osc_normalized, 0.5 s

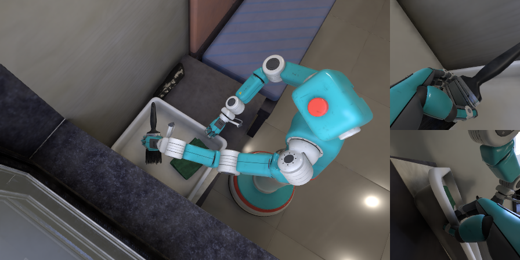R 355 111 41, 25 43 -87, -2 90 44, 0, tips 10 23 82, 14 33 82, 3 34 82, -11 33 81, -20 35 72. L 523 266 141, 33 -36 -87, -83 -56 -8, 50, tips 10 -1 82, 14 -61 83, 2 -61 83, -8 -61 80, -19 -61 71. Camera 240 450 1031, 18 -31 -93, -85 -53 2

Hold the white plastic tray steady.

[0.000, 0.000, 0.000, 0.000, 0.000, 0.000, 1.00, 0.000, 0.000, 0.000, 0.000, 0.000, 0.000, 0.000, 0.000, 0.000, -0.007, 0.021, 0.007, 0.007, -0.001, -0.003, 0.020, -0.005, -0.574, -0.002, 0.006, -0.033, -0.11, 0.000, 0.000, 0.000, 0.000, 0.000, 0.000, 0.000, 0.000, 0.000, 0.006, 0.002, -0.001, 0.000, 0.000, 0.000]
